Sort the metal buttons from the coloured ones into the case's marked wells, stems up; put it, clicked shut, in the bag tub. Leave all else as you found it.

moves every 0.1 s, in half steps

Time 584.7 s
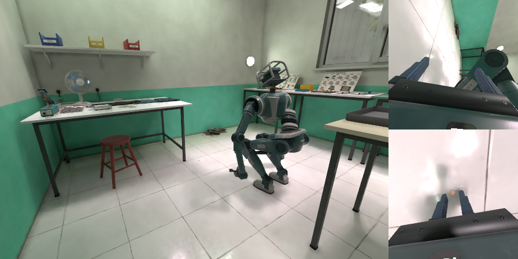C517 R741750697500600500555500416028e754622694 L592697599503518598538409516110e581616567

hold
hold
hold
hold
hold
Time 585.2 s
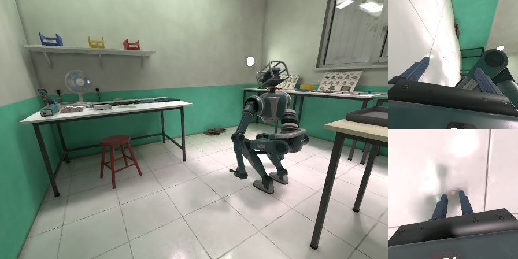C517 R741750697500600500555500416028e754622694 L592697599503518598538409516110e581616567

hold
hold
hold
hold
hold
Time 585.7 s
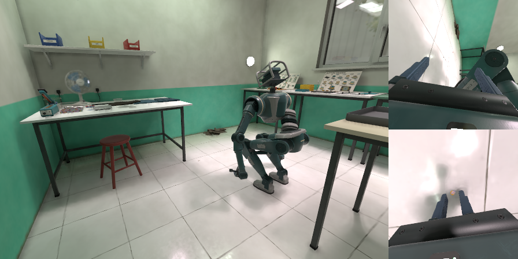C517 R741750697500600500555500416028e754622694 L592697599503518598538409516110e581616567

hold
hold
hold
hold
hold
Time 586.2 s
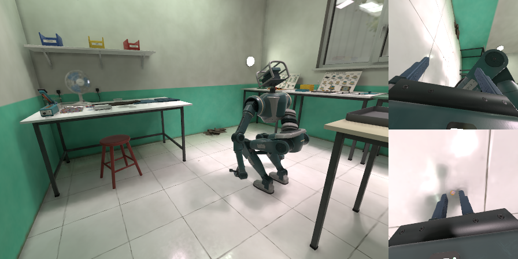C517 R741750697500600500555500416028e754622694 L592697599503518598538409516110e581616567

hold
hold
hold
hold
hold
R500502500500538500497
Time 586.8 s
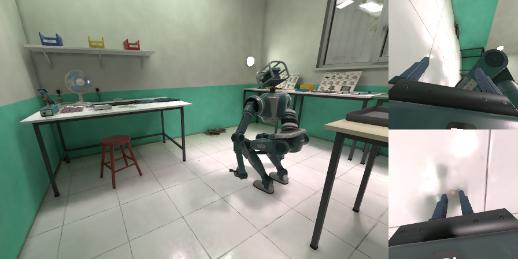C517 R741750697500600500555500416028e754622694 L592697599503518598538409516110e581616567

R500504500500574500500
R502504500500588500500
R502504502500590502500
R502504502500592502500
R500504502500588500500
